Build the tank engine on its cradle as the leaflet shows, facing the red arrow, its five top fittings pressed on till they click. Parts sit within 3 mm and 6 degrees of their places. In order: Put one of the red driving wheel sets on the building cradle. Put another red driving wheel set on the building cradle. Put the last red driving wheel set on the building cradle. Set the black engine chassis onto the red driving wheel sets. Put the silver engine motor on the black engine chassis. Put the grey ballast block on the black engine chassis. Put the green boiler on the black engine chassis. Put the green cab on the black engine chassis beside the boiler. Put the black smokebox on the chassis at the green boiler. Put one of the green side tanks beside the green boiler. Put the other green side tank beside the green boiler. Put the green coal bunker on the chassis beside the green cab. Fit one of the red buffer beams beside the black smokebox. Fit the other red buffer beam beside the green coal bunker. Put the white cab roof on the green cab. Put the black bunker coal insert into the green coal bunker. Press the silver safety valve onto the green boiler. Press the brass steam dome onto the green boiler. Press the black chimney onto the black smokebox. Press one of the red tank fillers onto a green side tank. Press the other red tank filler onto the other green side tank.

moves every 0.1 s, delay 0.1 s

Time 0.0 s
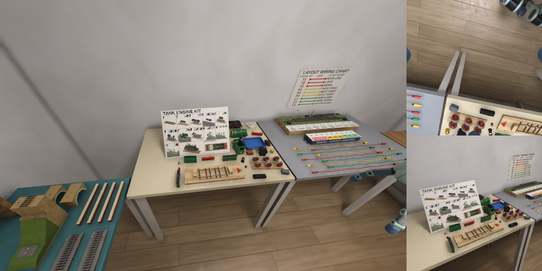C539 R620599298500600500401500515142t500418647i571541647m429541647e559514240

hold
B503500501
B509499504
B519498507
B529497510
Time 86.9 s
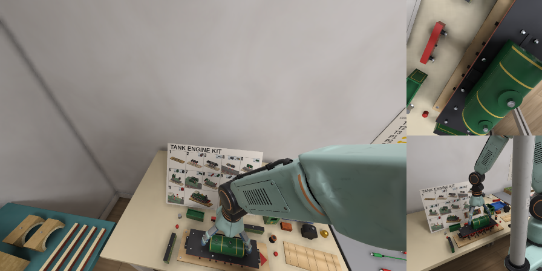C539 R515650296498600499487499401142t500411644i576544644m425544644e541517251

R500495500m498501499
R500490500i501500500
R500489499
R500490500
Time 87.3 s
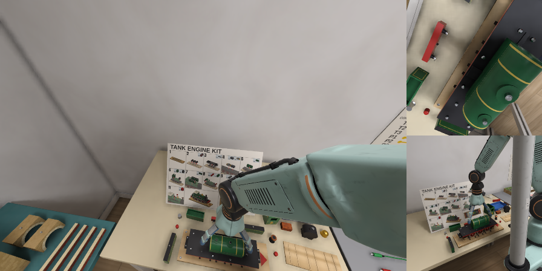C539 R515647296498600499487499401142t500411644i577545643m423545643e542516248

R500494500
hold
hold
R506495503500504500500t500511503i488493503m511493503
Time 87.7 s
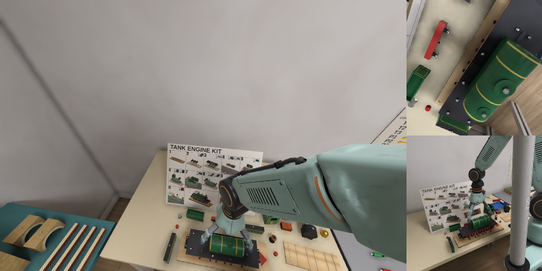C539 R515645296498600499487499401142t500411644i577545643m423545643e542515247

R514489506500509500500t500519503i483490503m516490503
R524488510499517499500m515491502
R534491515499524499500t500509500i488493500m512493500
R542497519500529499500t500504500i489494500m511494500
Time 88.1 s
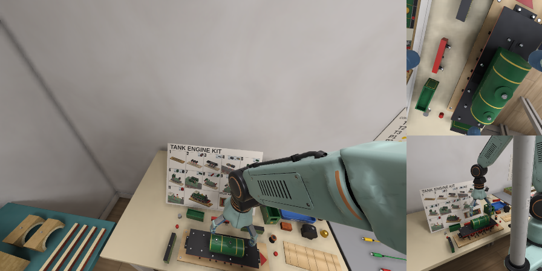C539 R525640301498600499463498407122t500430647i560534646m440534646e546514245

R547504520500532499500t500503500i495497500m505497500
R549507521500534499500t500503500i495497500m505497500
R551508522500534498500t500506499
R550508522500534498500t500506500i499499500m502499500
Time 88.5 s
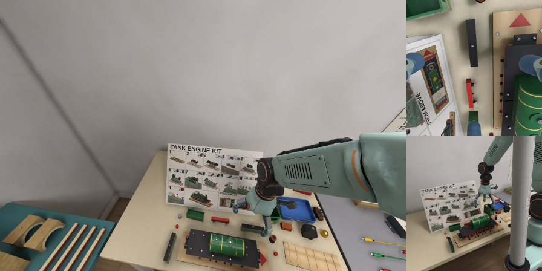C539 R543642309498600499427498432110t500434647i553530646m447530646e548515249

R549509521500534498500t500503501i492496501m508496501
R547510520500532498500t500503500i499500500m501500500
R543513518500529498500t500505500i493496500m507496500
R534517515501523499500t500503500i503501500m497502500
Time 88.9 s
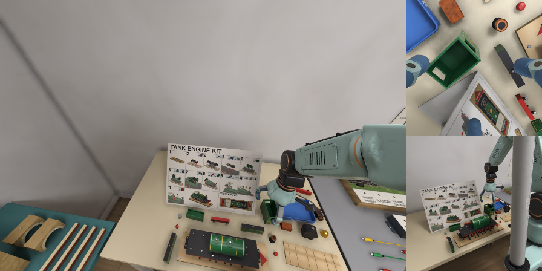C539 R564646318499600499403499475099t500439647i549528647m451528647e554520258

R524520511501517499500
R516518507500512499500t500499500
R510513505500507499500
R505507502501503499500i501501500
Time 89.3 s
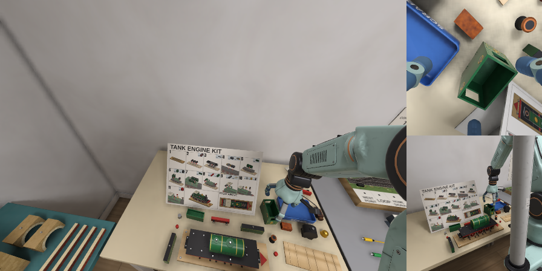C539 R574655323500600499400500499102t500441647i551529647m449530647e559526268

hold
hold
hold
R500504500
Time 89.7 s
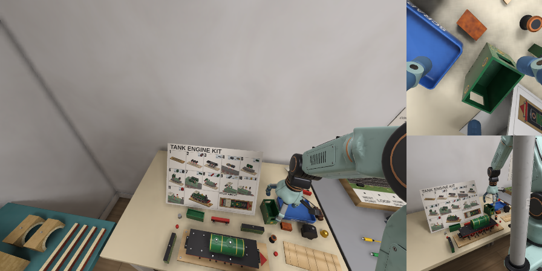C539 R575655323500600500400500500102t500441647i551529647m449530647e560526268

R499509499
R499511499
R500511500
R500508500
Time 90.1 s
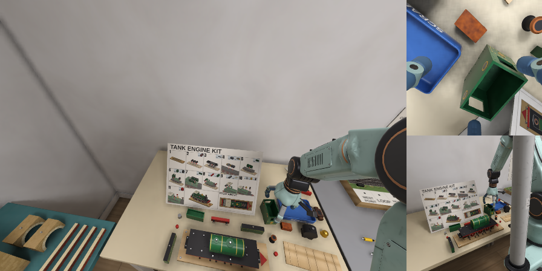C539 R575660323500600500400500500102t500441647i551529647m449530647e560528270

R500505500
R500503500
hold
hold
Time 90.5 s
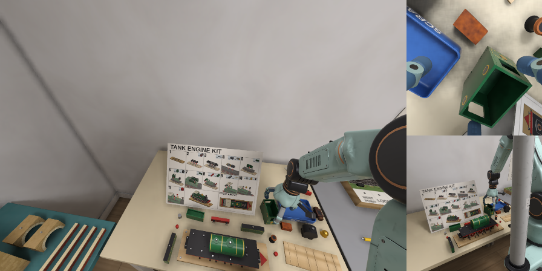C539 R575661323500600500400500500102t500441647i551529647m449530647e560529271

hold
Ri491495500m509495500
hold
Ri491495500m508495500
Ri491495500m508495500
Rm509496500
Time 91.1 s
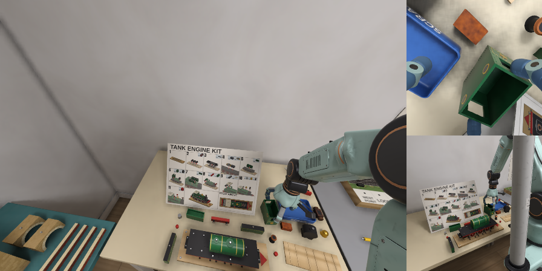C539 R575661323500600500400500500093t500441647i545525647m454525647e560529271

hold
Ri492499500
Rm508499500
Ri492500499m508499499
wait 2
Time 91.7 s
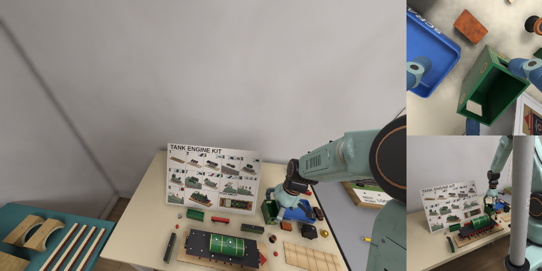C539 R575661323500600500400500500091t500441647i545523647m455524647e560529271

R498492497500503500500
R495483493500507500500
R491474487500513500500
R486468481499519501500
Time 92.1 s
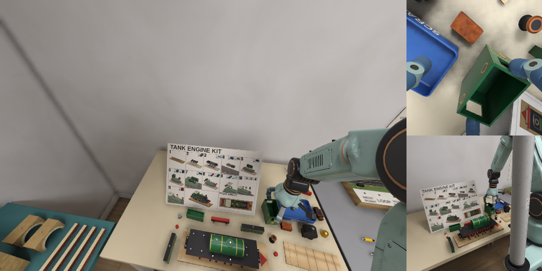C539 R574658321500600500400500505091t500441647i545524647m455524647e559526268

R480467477500527501500
R474471474500533500500
R470477474499536500500
R468481477499538501500
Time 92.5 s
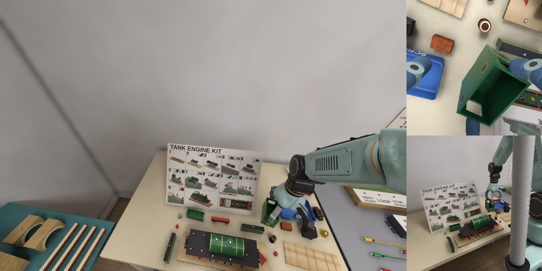C539 R564643310501600500413500549091t500441647i545524647m455524647e552516249

R467483481499538501500
R466484484499538501500
R465484487500538501500
R465483489500537501500
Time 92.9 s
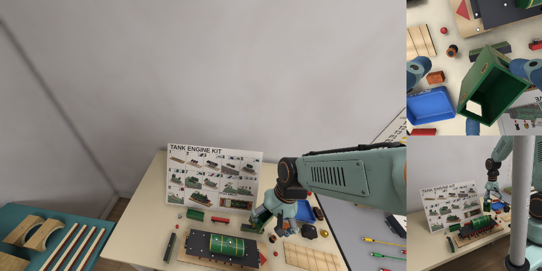C539 R549635302501600500454501589091t500441647i545524647m455524647e549512237

R463483491499538502500
R462484494499538502500
R462484496499538501500
R462483496499538501500
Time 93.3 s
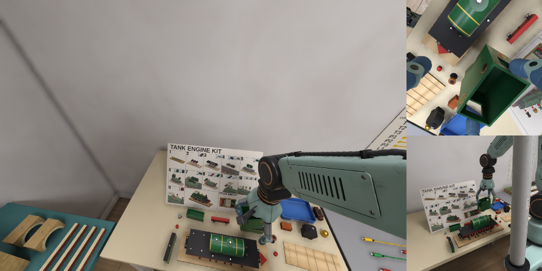C539 R533628298500600499509501600091t500441647i545524647m455524647e549511231

R461484497500538501500
R461486498500538501500
R461491498499538501500
R461496498499538501500
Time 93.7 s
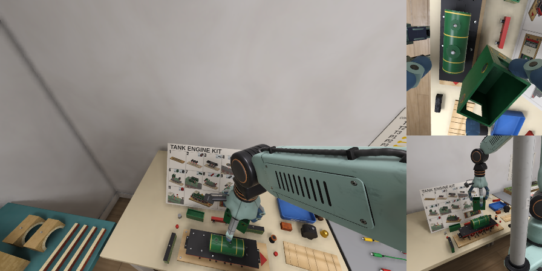C539 R516621297500600499562501578091t500441647i545524647m455524647e549511232

R461498498499537501500
R462500496499537501500
R463503495500538501500
R464507494500537501500
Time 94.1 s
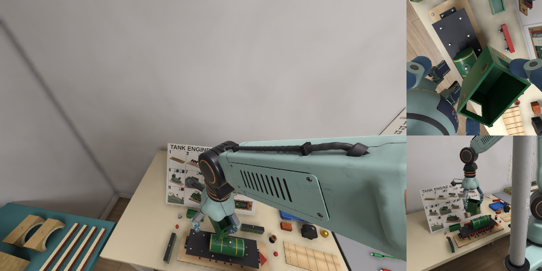C539 R499621295500600499595501532091t500441647i545524647m455524647e545512237

R469518493499531501500
R476527494499524501500
R486531497500515501500
R494530498500507501500
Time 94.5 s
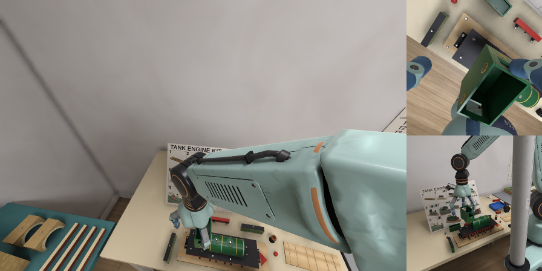C539 R488628293499600498600501492091t500441647i545524647m455524647e539514243

R499524499
R500515500
R500508500
hold
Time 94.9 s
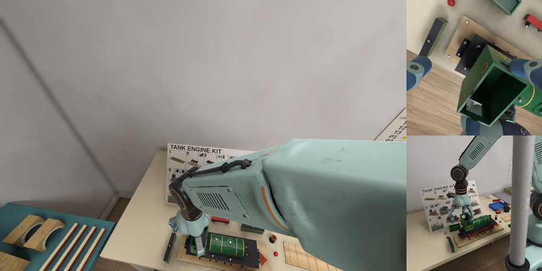C539 R486639292498600498599502485091t500441647i545524647m455524647e534517249

hold
hold
R501500500
R502502500500499499500
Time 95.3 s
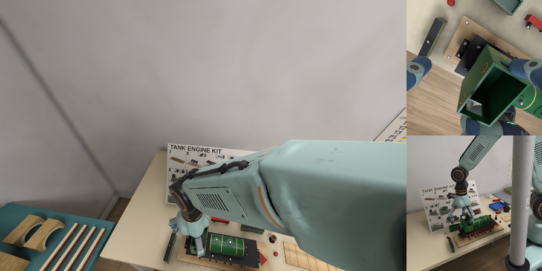C539 R486640292498600498599502486091t500441647i545524647m455524647e534517249

R503503500
R503503499500499499500
R503503499
R503504500500500499500
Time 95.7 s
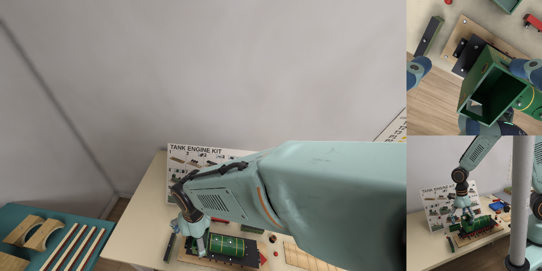C539 R488641292499600498599501487091t500441647i545524647m455524647e533517249

R502505500
R501505500
R500504500
R500504500
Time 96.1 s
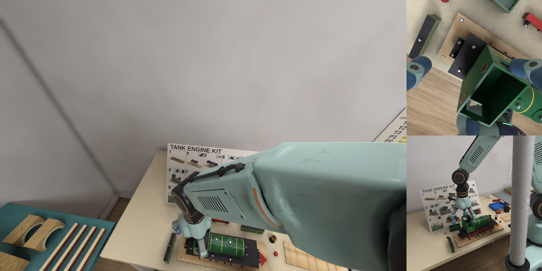C539 R488643292500600498599500487091t500441647i545524647m455524647e532517251

R500503500
R500503500
hold
hold
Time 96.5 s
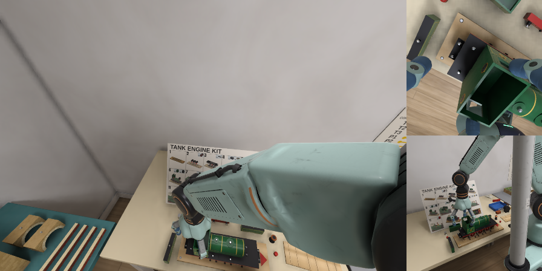C539 R488644292500600498599500487092t500441647i545524647m455524647e532518251

hold
Rt500494500i509505500m491505500
hold
Rt500494500
Rt500497500i508505499m492505499
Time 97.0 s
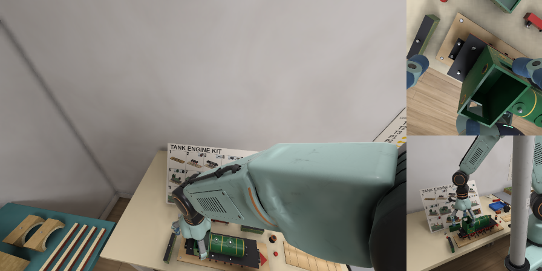C539 R488644292500600498599500487105t500435647i551528647m448528647e532518251

Rt500498500i505504500m495504500
Ri503503500m497503500
Rt500500499m500502500
Rt500501500
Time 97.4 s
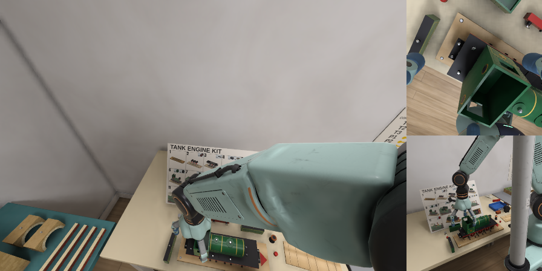C539 R488644292500600498599500487116t500433647i557532647m443532647e532518251

hold
Rt500501500
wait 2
R504493501500501500500t500511500i490494500m510494500
R509485502500503500500t500512500
R519480505501508500500i490494500m511494500
R530479508502513499500t500505500i490494500m511494500
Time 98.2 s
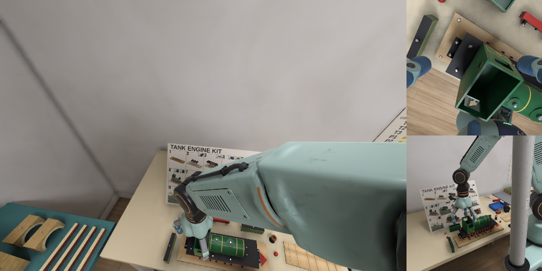C539 R491640293500600499599500483095t500445647i549528647m452528647e536516247

R541485511502518499500t500503500i490494500m511494500
R548493513502521499500t500504500i491495500m504497500
R551499514502523499500t500507500i495498500m504497500
R551502514502523499500i499500500m501500500
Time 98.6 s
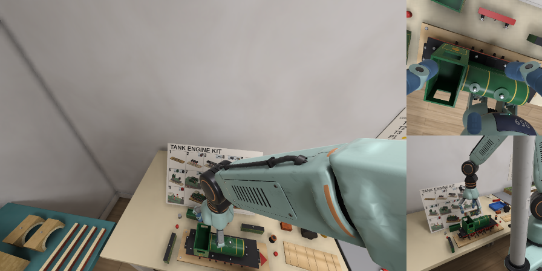C539 R510635298500600502590501456077t500449647i538522647m461522647e544513241

R551503514503522499500t500503500i494497499m507496499
R552504515503522499500t500504500i499499500m502499500
R552506515503523499500t500504499i495497499m505497499
R551509514503522499500t500511499i490494498m510494498
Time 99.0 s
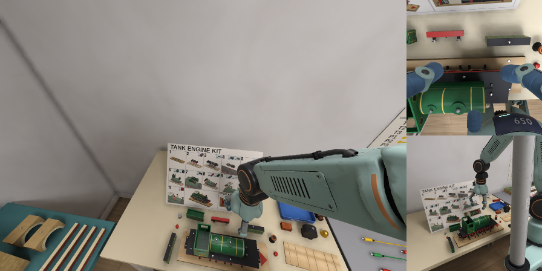C539 R533636305501600505570503429067t500455647i535520646m465520646e548513241

R551512514503522499500t500502500i502501500m499501500
R551513514503522499500
R551513515504522500500
R551513515504522500500
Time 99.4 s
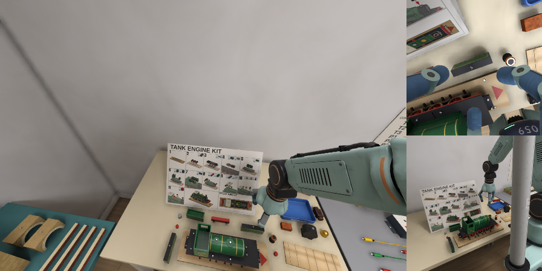C539 R555641311502600508542506410064t500459646i534520646m466520646e551515247

R551513514503522500500
R551513514503522500500
R551513515504522501500
R550513515504522501500
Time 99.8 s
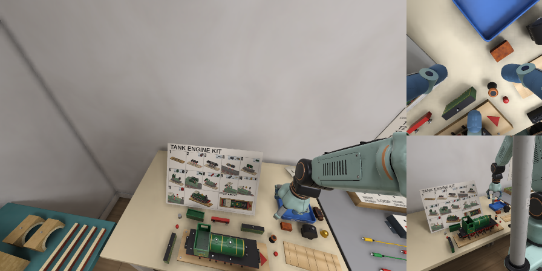C539 R575646317504599511514510402067t500458646i536521646m465521646e556518254

R548512514503521501500
R545512513503519501500
R538511511503516501500
R532509509503514500500
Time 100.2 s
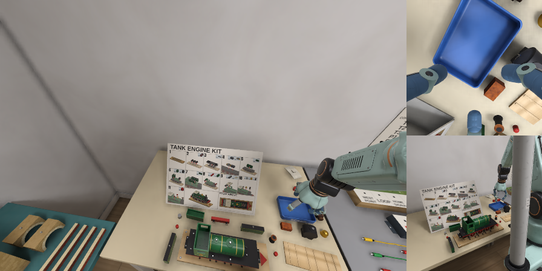C539 R595651323505599514483515403067t500458646i536521646m465521646e565524262

R523506507502510500500
R515504505501507500500
R507503502
hold
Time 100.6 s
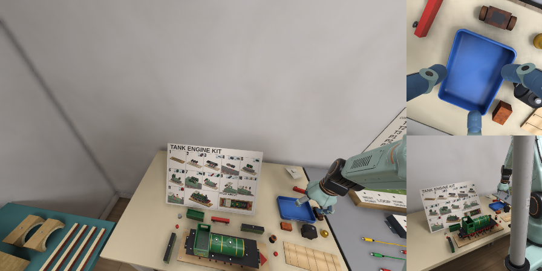C539 R606654326506599516467517407067t500458646i536521646m465521646e571528266

R500500500
hold
B499500500
B490499501
B475499502
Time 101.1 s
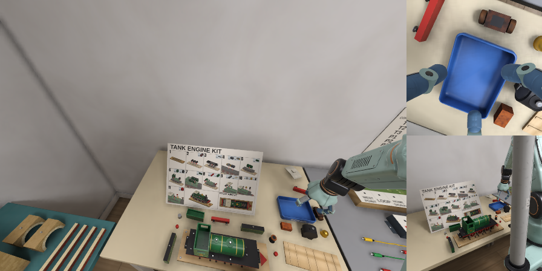C539 R607655326506599516466517407067t500458646i536521646m465521646e571528266

R500498496501500500500 B462498503
B459498503
B466498502
B482499501
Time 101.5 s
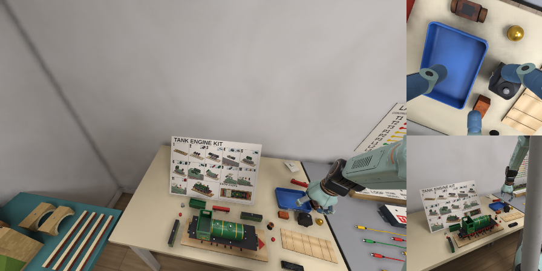C539 R607654327506598517466518408067t500458646i536521646m465521646e571528266

hold
hold
hold
hold
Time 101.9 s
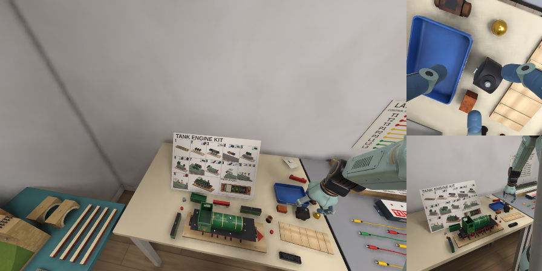C539 R607655326506598516466518408067t500458646i536521646m465521646e571528266

hold
hold
hold
R500505499
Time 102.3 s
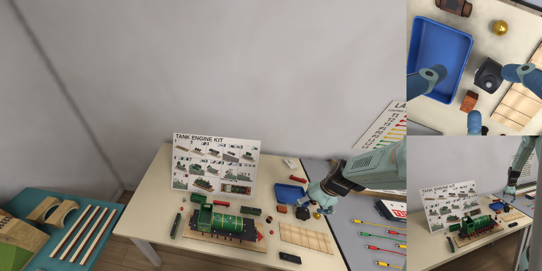C539 R607654326506598517466518408067t500458646i536521646m465521646e571528266

R500509499
R501507500
hold
hold
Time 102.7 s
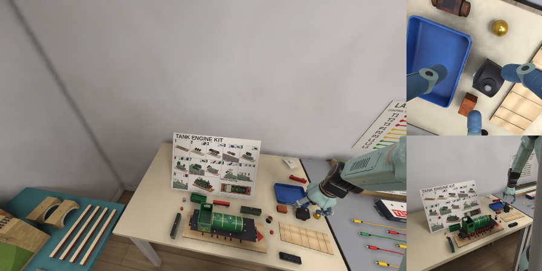C539 R607657326506598516466518408067t500458646i536521646m465521646e572529268

hold
R500505500
R500511500
R500516500
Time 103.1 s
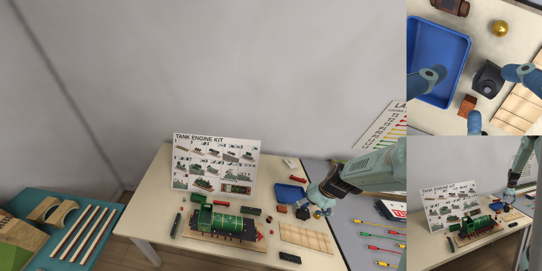C539 R607659326506598516466518408067t500458646i536521646m465521646e573530269

R500518500
R500517500
R500514500
R500510500
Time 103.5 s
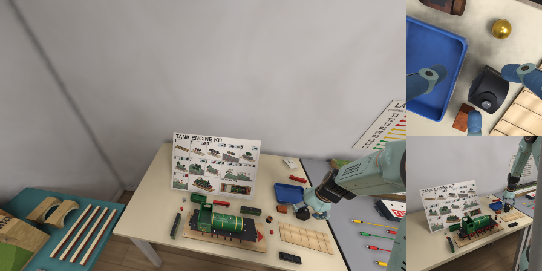C539 R607666326506598516466517408067t500458646i536521646m465521646e574533272

R500507500
hold
hold
hold
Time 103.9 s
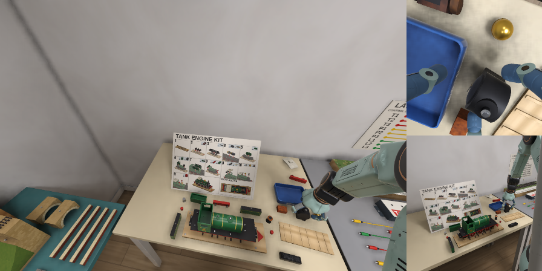C539 R607668326506598516466518408067t500458646i536521646m465521646e575535274

Ri496498501m504497501
hold
Ri495497501m504497501
Ri495497500m505497500
Ri494497500m506497500
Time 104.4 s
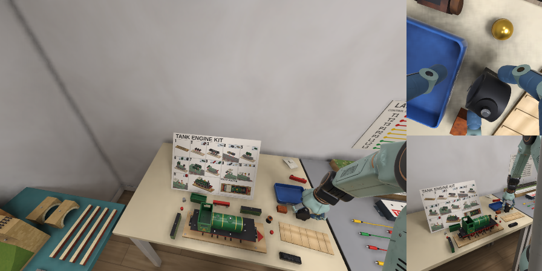C539 R607668326506598516466518408060t500458646i531518647m469518647e575535274

Ri494497499m506497499
Ri494497499m506497499
Rm507498499
hold
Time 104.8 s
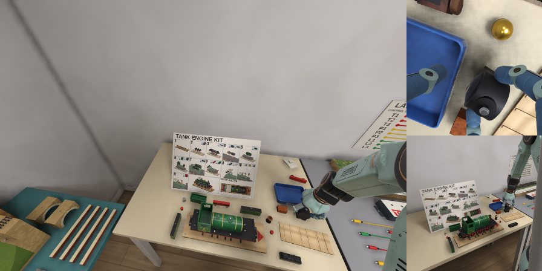C539 R607668326506598516466518408057t500458646i530516648m470516647e575535274

Ri494499499
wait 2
R497495499499495499500
R494490498498488498500
R490488497498480497500
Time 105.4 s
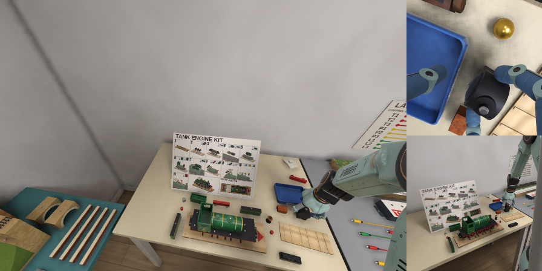C539 R606666326506599516475517405057t500458646i531516648m471515648e574533272

R487487496497473495500
R485487495496468494500
R483487494496465494500
R482489494495463494500
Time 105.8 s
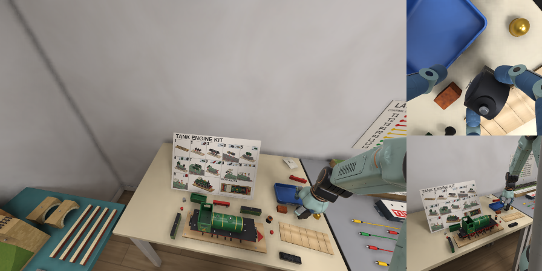C539 R599661323508599514522512403057t500458646i531516648m471515648e569528268

R483490494495464494500
R483491494495464495500
R482492494495463495500
R482493495495463495500
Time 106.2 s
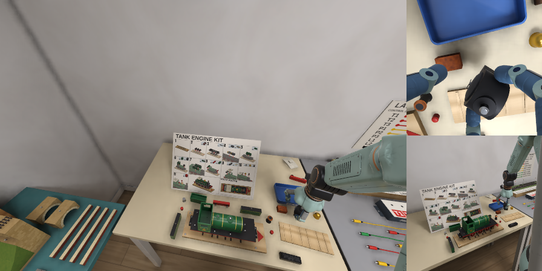C539 R591657321509599512571502430057t500458646i531516648m471515648e564525265

R483493495495464495500
R483493494495464495500
R483492494494464496500
R482492494494463496500
